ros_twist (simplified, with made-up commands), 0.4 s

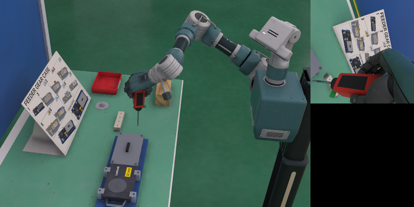R 563 -4 289, 12 -49 -87, 97 23 0, 36, tips 15 18 124, 20 69 125, 4 71 125, -12 72 121, -28 67 109. Base. Camera 386 1287 1236, 7 -79 -60, -99 -11 3

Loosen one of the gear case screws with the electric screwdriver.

twist: {linear: {x: 0.004, y: 0.022, z: -0.101}, angular: {x: 0.01, y: -0.01, z: 0.03}}
gripper: {position: 0.022}
thumb: {thumb_x: -0.004, thumb_y: 0.000, thumb_z: 0.000}
index: {index_x: 0.000, index_y: 0.000, index_z: 0.000}
middle: {middle_x: 0.000, middle_y: 0.000, middle_z: 0.000}
ring: {ring_x: 0.000, ring_y: 0.000, ring_z: 0.000}
little: {little_x: 0.000, little_y: 0.000, little_z: 0.000}
cmd_vel: {linear: {x: 0.000, y: 0.000}, angular: {z: 0.000}}
